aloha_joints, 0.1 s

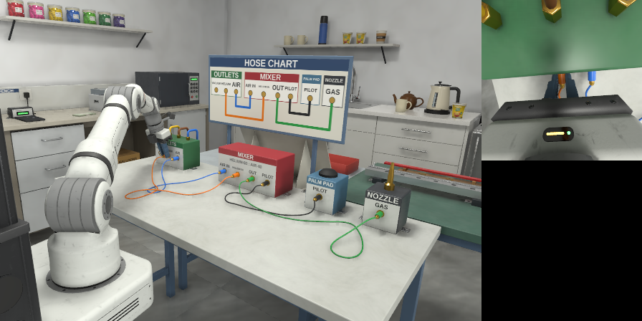R joints -31 59 46 -14 62 47, 752 367 59, 32 -6 -95, -18 -98 0, 14. Torso joints 379. Base. Camera -392 -636 450, 85 46 -27, 49 -87 2
[-0.548, 1.023, 0.799, -0.244, 1.082, 0.815, 0.12, 0.379, 0.000, 0.000, 0.000]

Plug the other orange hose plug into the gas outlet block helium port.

[-0.541, 1.039, 0.773, -0.254, 1.077, 0.813, 0.00, 0.379, 0.000, 0.000, 0.000]
